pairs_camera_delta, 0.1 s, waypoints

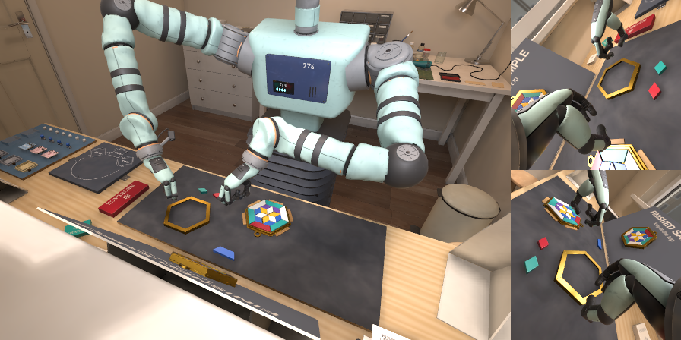R -233 70 731, 0 82 58, 58 47 -67, 11, tips 14 22 90, 14 56 92, 5 36 63. L -51 84 698, 0 82 57, 80 -34 49, 12, tips 15 -22 91, 14 -56 92, 6 -37 61. Base. Camera 543, 1 -81 -59

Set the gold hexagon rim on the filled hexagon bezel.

R: position x=+0 y=+0 z=+1 rotation rx=+0.7 ry=-0.1 rz=+0.1 grip=-1 thumb thumb_x=+0 thumb_y=+0 thumb_z=+0 index index_x=+0 index_y=+0 index_z=+0 middle middle_x=+0 middle_y=+0 middle_z=+0 | L: position x=-38 y=+4 z=-9 rotation rx=+0.5 ry=+12.3 rz=+9.1 grip=+1 index index_x=+0 index_y=+0 index_z=+1 middle middle_x=+0 middle_y=+0 middle_z=+0 | base forward=+0 left=-1 turn_left=+0.0
